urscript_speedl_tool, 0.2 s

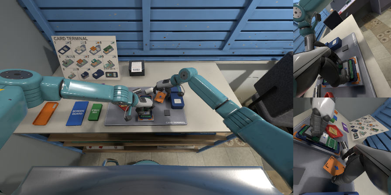R 91 542 412, -1 100 0, -91 -2 41, 44, tips 15 6 124, 15 87 125, 7 43 74. L -6 543 287, 0 100 0, -91 0 -41, 8, tips 17 -30 107, 18 -64 108, 6 -43 74. Base. Head 0 54. Camera 599, 0 81 58, 100 0 0

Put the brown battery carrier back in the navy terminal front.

speedl(in_tool([0.002, -0.002, 0.042, 0.00, 0.00, 0.00]), a=5) # right
rq_move(138) # right
set_thumb([0.000, 0.000, 0.000]) # right
set_index([0.000, 0.000, 0.000]) # right
set_middle([0.000, 0.000, 0.000]) # right
speedl(in_tool([-0.040, -0.002, -0.058, 0.00, 0.00, 0.00]), a=5) # left
rq_move(235) # left
set_thumb([0.000, 0.000, 0.000]) # left
set_index([0.000, 0.000, 0.000]) # left
set_middle([0.000, 0.000, 0.000]) # left
set_base([0.000, 0.000, 0.00])
set_head([0.00, 0.00])
